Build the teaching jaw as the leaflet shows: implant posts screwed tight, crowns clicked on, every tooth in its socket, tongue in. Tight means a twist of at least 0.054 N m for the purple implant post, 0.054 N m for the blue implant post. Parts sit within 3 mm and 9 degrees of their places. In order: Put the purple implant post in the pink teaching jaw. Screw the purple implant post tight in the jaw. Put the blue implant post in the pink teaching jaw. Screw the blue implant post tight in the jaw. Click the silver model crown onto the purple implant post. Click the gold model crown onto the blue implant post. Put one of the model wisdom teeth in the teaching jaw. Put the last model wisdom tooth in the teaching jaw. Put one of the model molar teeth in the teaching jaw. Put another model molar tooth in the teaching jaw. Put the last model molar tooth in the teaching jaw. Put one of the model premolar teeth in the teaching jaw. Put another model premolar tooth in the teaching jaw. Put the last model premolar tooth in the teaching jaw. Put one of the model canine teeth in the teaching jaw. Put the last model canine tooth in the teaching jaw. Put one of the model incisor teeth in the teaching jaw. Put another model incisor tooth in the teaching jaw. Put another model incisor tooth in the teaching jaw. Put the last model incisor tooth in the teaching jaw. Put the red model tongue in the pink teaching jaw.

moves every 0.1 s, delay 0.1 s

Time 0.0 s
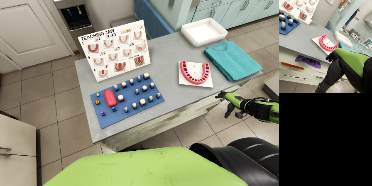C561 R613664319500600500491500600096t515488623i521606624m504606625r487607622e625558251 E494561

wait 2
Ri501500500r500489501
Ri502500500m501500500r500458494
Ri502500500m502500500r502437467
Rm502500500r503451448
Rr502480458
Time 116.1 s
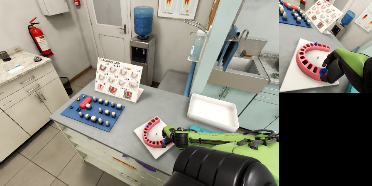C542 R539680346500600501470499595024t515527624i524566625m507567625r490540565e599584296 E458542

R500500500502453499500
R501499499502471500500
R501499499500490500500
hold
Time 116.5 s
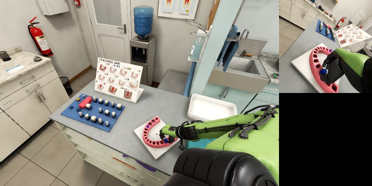C542 R540680346501600503425499566024t515527624i524566625m507567625r490540566e599577303 E458542

R500500500500500500500
hold
hold
R500499501499501500500t500505500i500496500m500496500
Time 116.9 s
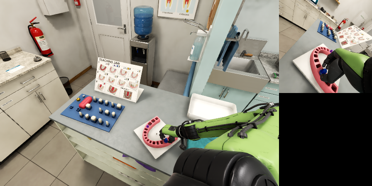C542 R540680346501600503424499565024t515527624i524566625m507567625r490540566e598576304 E458542

R501499501m500495500
R501499501499501500500t500505500i500495500m500495500
R500500500499502501500t500505500i500495500m500495500
R500500500500503501500t500505500i500495500m500495500
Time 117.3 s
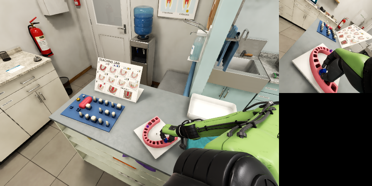C542 R540679346501600501425500566014t515532625i524561625m507561625r490540566e598575305 E458542

R500500500500507500500t500499500i500495500m500495500
R499501500499523500500t500504498i499499499m500499499
R499501500499540500500t501510497i499497499m499496498r500500498
R500500499500549502500t502516495i498496498m499495497r500500497
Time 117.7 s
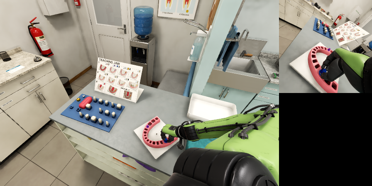C542 R540680346501600501437500578012t514532625i524558626m507559626r490540566e599578302 E458542

R500500499501550503500t503517495i499494498m499494497r500500497
R499500500501550500500m500493497r500500497
R499500501500550498500r500500497
R499500502498550499500t502515495i498493497r500500497
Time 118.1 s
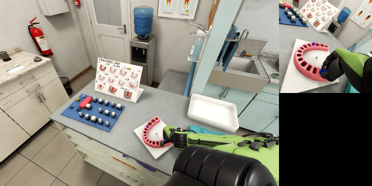C542 R540680346500600501516499599009t515535624i524558625m506558625r490540562e593605284 E458542

R499500502498549501500r500501497
R499500502498549501500
R499500502499550500500r500501497
R499499501502550499500
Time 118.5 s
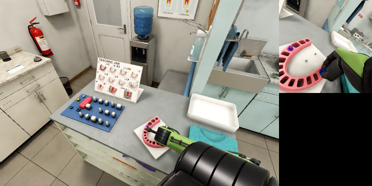C542 R539680346499600499572502569009t514535624i524558625m506558625r490541559e579619283 E458542

R499500501505546499500
R499500501505529499500t502514496r500501499
hold
hold
